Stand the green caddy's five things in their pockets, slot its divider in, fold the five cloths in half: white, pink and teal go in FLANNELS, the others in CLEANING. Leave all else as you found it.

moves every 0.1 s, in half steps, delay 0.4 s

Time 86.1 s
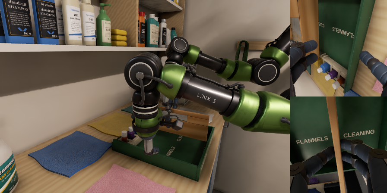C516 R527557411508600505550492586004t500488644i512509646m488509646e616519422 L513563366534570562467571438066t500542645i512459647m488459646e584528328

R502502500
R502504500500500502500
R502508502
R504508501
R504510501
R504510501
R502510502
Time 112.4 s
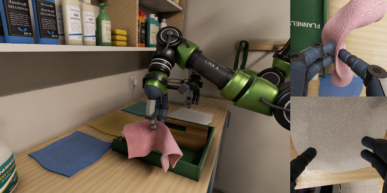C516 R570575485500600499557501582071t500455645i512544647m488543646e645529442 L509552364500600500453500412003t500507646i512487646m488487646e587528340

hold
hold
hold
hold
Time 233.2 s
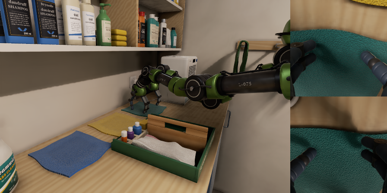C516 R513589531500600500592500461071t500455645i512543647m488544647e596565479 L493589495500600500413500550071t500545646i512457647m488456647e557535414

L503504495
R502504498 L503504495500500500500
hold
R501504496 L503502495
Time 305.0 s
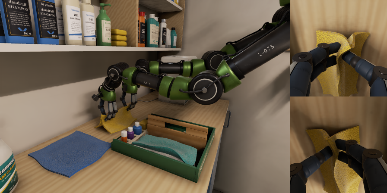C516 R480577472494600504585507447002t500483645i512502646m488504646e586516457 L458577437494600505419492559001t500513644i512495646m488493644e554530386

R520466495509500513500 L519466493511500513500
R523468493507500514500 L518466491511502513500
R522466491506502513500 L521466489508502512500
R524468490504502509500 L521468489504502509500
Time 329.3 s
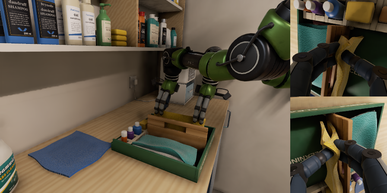C516 R553565402469589465459455421000t500485644i512500645m488504647e648518396 L518565423466588466539546580000t500511644i512494647m488494645e564503348

R512512514 L510514515
R513512516 L513512516
R513512516 L513510518501500502500
R513512516 L513510516
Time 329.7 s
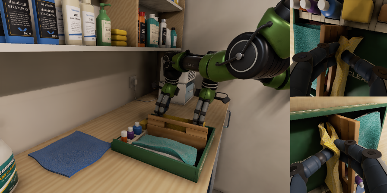C516 R554569403469588463460453421000t500485644i512500645m488504647e649518395 L518569424466588466539546580000t500511644i512494647m488494645e564502350

R513512516 L513512516502500504500
R513510516 L511510517502500504500
R513510516 L511510517503500505500
R513510516 L513510516
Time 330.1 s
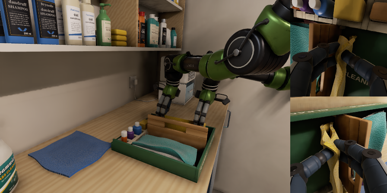C516 R556571407469588463460453422000t500485644i512500645m488504647e650518394 L520571427466587466539546580000t500511644i512494647m488494645e564500353

R513510516 L513510516
R513510516 L511510517504500503500
R513512516 L511510517
R513512516 L513512516
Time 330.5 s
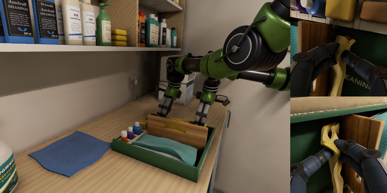C516 R558573410469588463460453421000t500485644i512500645m488504647e651518393 L522574431463587467538547580000t500511643i512494647m488494645e565498355

R513512516 L513510516501500502500
R513512516 L513510516
R512510514 L510510515501500502500
R509510513 L509508513
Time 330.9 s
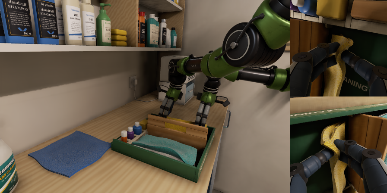C516 R559575413469588463460453422000t500485644i512500645m488504647e651518392 L524575434463587467537546581000t500511644i512494647m488494645e565496358

R507508510 L507508510
R506506508 L505504506
L504502503
hold
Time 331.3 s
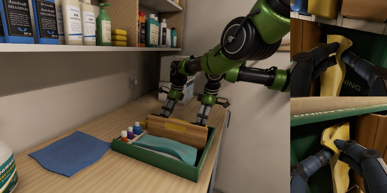C516 R561577416469588463460453421000t500485644i512500645m488504647e652517391 L526577437462587467537546581000t500511644i512494647m488494645e565492363

hold
hold
hold
R503498496501500497500t500508496i500495497m500494496 Lt500493498i500509496m500502499
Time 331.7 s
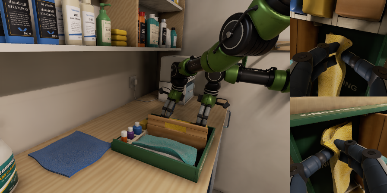C516 R562578417469588463460453421000t500485644i512500645m488504647e652517391 L527578438462587468537546581000t500511644i512494647m488494645e565490365

R503496496t500497500i500510501m500508500 L501496497t500505500i500494499m500490501
Rt500483501i500527502m500523501 L501496497503500501500t500520502i500481500m500478502
R501496497t500477502i500531502m500529501 L501494497t500526502i500476500m500472502
R501496497t500480501i500524500m500522500 Lt500522501i500478500m500477501
R501494497502502499500i500517499m500516499 L501496497502500499500i500482499
Rt500496500 L501496497
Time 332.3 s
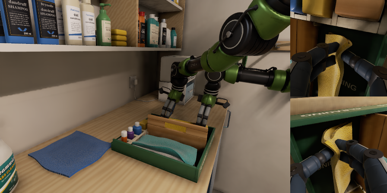C516 R562578417470588463459454421021t500477645i512514647m488516647e651517391 L526578438462587468537546581021t500522645i512485647m488481646e565490364

R502494499 L501494497t500501500i500494500
R500496500502500499500
R499494498 L501494497502500499500
hold
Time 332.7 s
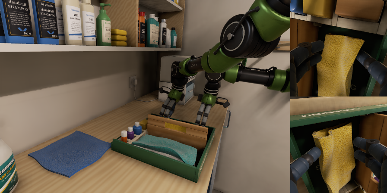C516 R562577417471589464458454421056t500462645i512535647m488535647e651517391 L526578438462587469537545581056t500538645i512465646m488464647e565491363

R501496497503500501500 L501494497
R501496497
R501496497502500499500 L501494497502502499500
R501494497
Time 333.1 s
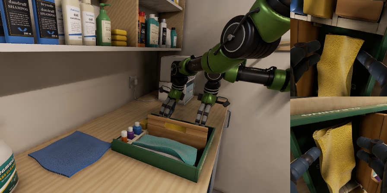C516 R562577417471589465458455421058t500461646i512537646m488537646e651518391 L527577438462588469537544582058t500538645i512463647m488463647e565492362

L501494497
R501494497502500499500
R501494497 L501494497
R502490499 L503490496502500499500
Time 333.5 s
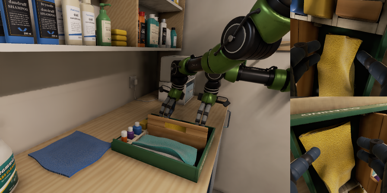C516 R562576418471589465458456421058t500462646i512537646m488537646e651517391 L527576438463588470538544582058t500538645i512463647m488463647e565493362

R504486498503500501500 L503484496
R504478498 L501476497
R504470498504500503500 L502468499502500499500
R503462501505500502500 L503462501504500498500
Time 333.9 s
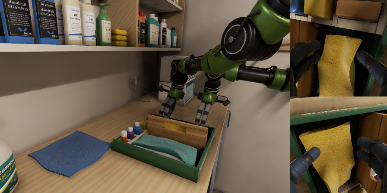C516 R562575418472590466458456420058t500462646i512537646m488537646e651517392 L527576438463588471538543582058t500538645i512463647m488463647e566493361

R503458501506500504500 L504458500
R503458501506500504500 L502458499504500498500
R502460499 L502460499
R502468499504500503500 L502468499
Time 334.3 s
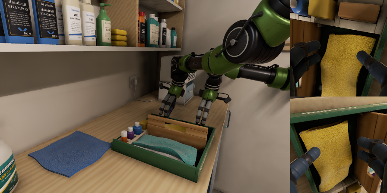C516 R562571418471590468458458420058t500462646i512537646m488537646e652517391 L527571439463589472538542582058t500538645i512463647m488463647e566495359

R502476499503500501500 L502476499502500499500
R502486499 L502484499
hold
hold
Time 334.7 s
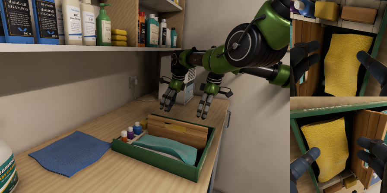C516 R562565418469590470459459418058t500462646i512537646m488537646e653517391 L527565439464589473539540583058t500538645i512463647m488463647e566497357

hold
R496486497507498501500t500496500i500505500m500504500 L496486496505500497500t500504500i500496500m500496500
R492474497513496500500t500493500i500507500m500507500 L487474493512498496500t500507500i500493500m500493500
R484456499522494500500t500494500 L476458487517494494500
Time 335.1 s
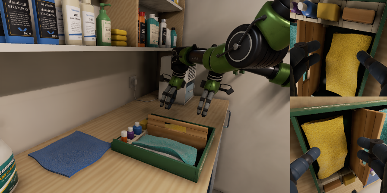C516 R563563419469591471459460418058t500462646i512537646m488537646e653517391 L527563439464590474539540583058t500538645i512463647m488463647e566497357

R477448498528492497500 L468450480522490491500
R466450499530486496500 L452450470524484490500
R454456498528478493500 L439456463526478489500
R445466496525472492500 L428466453523472488500
R439474495520468490500 L422474447521470487500
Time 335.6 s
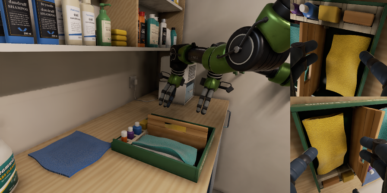C516 R561559419470593478461467414070t500456646i512543646m488543647e652517393 L525559439467592479538533586069t500544645i512457647m488457647e565500352

R436480492516468492500 L420478442516468487500
R433484491513466491500 L420482439514466488500
R432486489514466493500 L424486437513464489500
R430488490514464493500 L426490436513464489500
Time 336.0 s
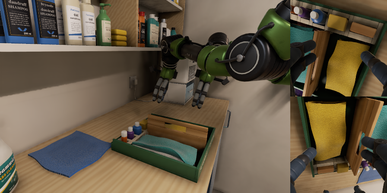C516 R552551419476597490473484405071t500455646i512544646m488544646e643519397 L513551432477597490526516595071t500545645i512457647m488456647e561504344

R429492488513464494500 L427492434512464492500
R428494489513464496500 L427494434512464492500
R425496488513464496500 L428496436513464494500
R425498488514464497500 L428498436513464496500
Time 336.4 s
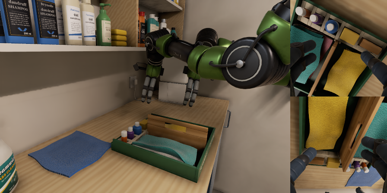C516 R540549418483598494492493401071t500455646i512544646m488544646e631519398 L500549422485599494507507599071t500545645i512457647m488456647e557506338

R422500487514464497500 L432502436514464497500
R422502487514464497500 L434504435514464497500
R420504488514464497500 L437504436513464498500
R420506487514464497500 L437506436513464498500
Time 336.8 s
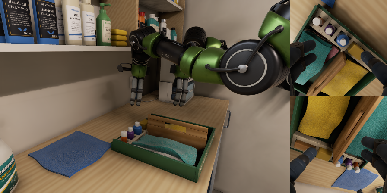C516 R528549417487599498514500401071t500455646i512544646m488544646e620518398 L487549411491600499486500599071t500545645i512456647m488456647e554507333

R417508486513464500500 L438508435513466500500
R415508487513462500500 L439508436513466500500
R414508485512462501500 L440508438513466503500
R411508484513462503500 L438508439511466504500
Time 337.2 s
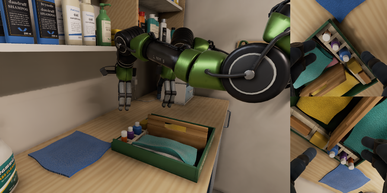C516 R516549416489599504532507405071t500455646i512544646m488544646e610516397 L477549402492600504468493595071t500545645i512456647m488456647e552509327

R409510483513464504500 L438512439511466504500
R406512482512464505500 L439514441510466506500
R403516481512464505500 L439516441510468506500
R402518482510464506500 L441518445510470506500
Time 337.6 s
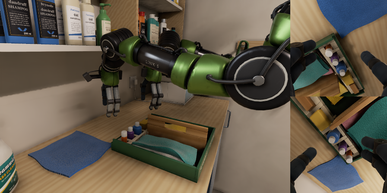C516 R501551413489599509552513415071t500455646i512544646m488544646e600513396 L466551392491599510450486586071t500545645i512456647m488456647e551510322

R403522481511464508500 L440520447510472506500
R405524480509464509500 L441524449509474509500
R412524481506468508500 L446522455506476508500
R422522483506472508500 L453522461506480508500
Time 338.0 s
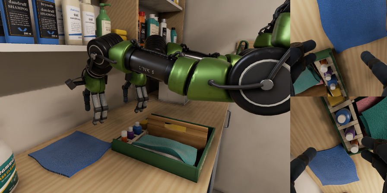C516 R482554410484598514570521431071t500455646i512544646m488544646e590508395 L454554381485598515434479572071t500545645i512456647m488456647e550510319

R437516487504478507500 L464516469504484507500
R453512490503484505500 L473514478503488505500
R473506496500490504500
L496502496
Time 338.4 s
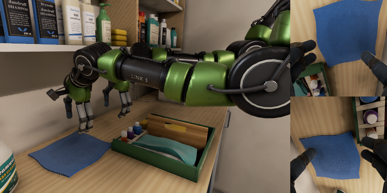C516 R468558408479597515580526446071t500455646i512544646m488544646e579501394 L445558374480597517426474562071t500545645i512456647m488456647e548510317

hold
hold
hold
hold
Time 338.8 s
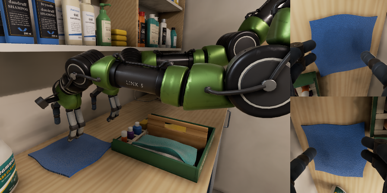C516 R460560406475596514584529453071t500455646i512544646m488544646e574497394 L440560370477596517422471556071t500545645i512456647m488456647e547509316

hold
R504498503 L504498503
hold
hold
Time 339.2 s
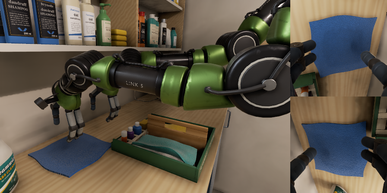C516 R460560406474596514584529454071t500455646i512544646m488544646e574497394 L440560370476596517423471556071t500545645i512456647m488456647e546509316

L504496503
hold
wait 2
R503496501
hold
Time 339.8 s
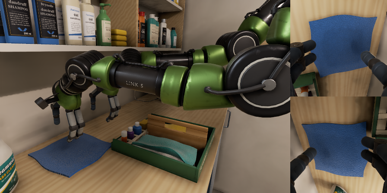C516 R460560406474596514584529454071t500455646i512544646m488544646e575497395 L440560371476596517423471556071t500545645i512456647m488456647e547509316

Re498510501 Le496508502
Re500518500 Le496516502
Re500526500 Le496522502
Re500526500 Le496524502
Re500528500 L503496501e496526502
R504496500e500534500 Le495530503
